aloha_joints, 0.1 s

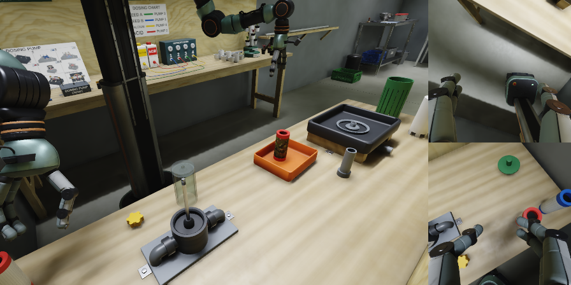R joints -20 55 85 28 -48 150, 396 -632 143, 33 -37 -87, -75 -66 0, 57, tips 0 -38 145, 12 37 147, -12 37 147. L joints 20 15 85 14 -105 89, 517 333 205, 0 0 -100, 0 -100 0, 126, tips 0 75 145, 12 -74 147, -12 -74 147. Torso joints 900. Base. Camera 795 -697 455, -44 73 -52, 86 50 -3
[0.344, 0.258, 1.481, 0.251, -1.828, 1.548, 1.00, 0.000, 0.075, 0.145, 0.012, -0.074, 0.147, -0.012, -0.074, 0.147, -0.350, 0.953, 1.488, 0.497, -0.841, 2.615, 0.45, 0.000, -0.038, 0.145, 0.012, 0.037, 0.147, -0.012, 0.037, 0.147, 0.900, 0.000, 0.000, 0.000]

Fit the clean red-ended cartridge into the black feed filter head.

[0.344, 0.257, 1.481, 0.251, -1.828, 1.547, 1.00, 0.000, 0.075, 0.145, 0.012, -0.074, 0.147, -0.012, -0.074, 0.147, -0.357, 0.997, 1.372, 0.553, -0.789, 2.662, 0.45, 0.000, -0.038, 0.145, 0.012, 0.036, 0.147, -0.012, 0.037, 0.147, 0.900, 0.000, 0.000, 0.000]
